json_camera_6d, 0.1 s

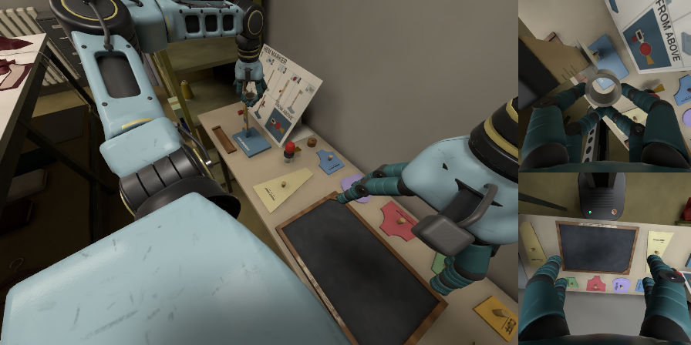R 176 70 224, 0 60 80, -58 -65 49, 112, tips 19 -66 131, 19 66 131, -19 66 131, -19 -66 131. L -32 -255 606, -2 55 84, 100 5 -2, 38, tips 19 26 130, 19 -29 131, -19 -3 130, -19 6 130. Base. Camera 562, 0 -60 -80
{"right": {"position": [0.176, 0.070, 0.224], "rotation": [-0.816, 0.463, -0.345, -0.578, -0.655, 0.488], "gripper": 0.112, "thumb": [0.019, -0.066, 0.131], "index": [0.019, 0.066, 0.131], "middle": [-0.019, 0.066, 0.131], "ring": [-0.019, -0.066, 0.131]}, "left": {"position": [-0.032, -0.255, 0.606], "rotation": [0.053, -0.835, 0.548, 0.998, 0.053, -0.016], "gripper": 0.038, "thumb": [0.019, 0.026, 0.130], "index": [0.019, -0.029, 0.131], "middle": [-0.019, -0.003, 0.130], "ring": [-0.019, 0.006, 0.130]}, "base": [0.000, 0.000, 0.000]}

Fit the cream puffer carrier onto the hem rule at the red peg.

{"right": {"position": [0.176, 0.070, 0.224], "rotation": [-0.816, 0.464, -0.344, -0.578, -0.655, 0.487], "gripper": 0.112, "thumb": [0.019, -0.066, 0.131], "index": [0.019, 0.066, 0.131], "middle": [-0.019, 0.066, 0.131], "ring": [-0.019, -0.066, 0.131]}, "left": {"position": [-0.031, -0.232, 0.636], "rotation": [0.054, -0.836, 0.545, 0.998, 0.053, -0.019], "gripper": 0.024, "thumb": [0.019, 0.002, 0.121], "index": [0.019, 0.010, 0.113], "middle": [-0.019, 0.030, 0.105], "ring": [-0.019, -0.026, 0.107]}, "base": [0.000, 0.000, 0.000]}
